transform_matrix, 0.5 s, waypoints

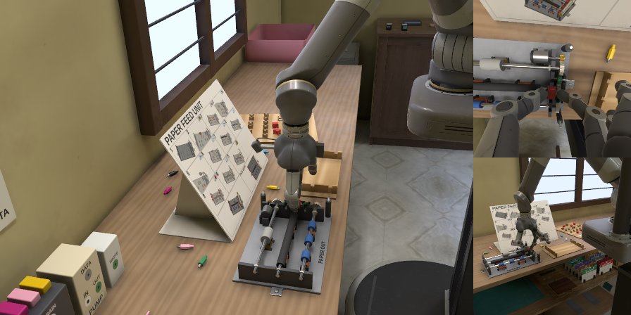R 397 349 71, 1 -3 -100, 12 -99 3, 19, tips 0 -22 176, 30 116 163, 0 20 178, -30 118 162. Base. Camera 146 1275 686, 35 -81 -46, -93 -37 -6
matrix: 0.992 0.123 0.010 0.397 0.123 -0.992 -0.033 0.349 0.006 0.034 -0.999 0.071; gripper: 0.019; thumb: 0.000 -0.022 0.176; index: 0.030 0.116 0.163; middle: 0.000 0.020 0.178; ring: -0.030 0.118 0.162
base: 0.000 0.000 0.000

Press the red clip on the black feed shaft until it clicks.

matrix: 0.992 0.122 0.010 0.397 0.122 -0.992 -0.031 0.343 0.006 0.032 -0.999 0.091; index: 0.030 0.124 0.157; ring: -0.030 0.124 0.157
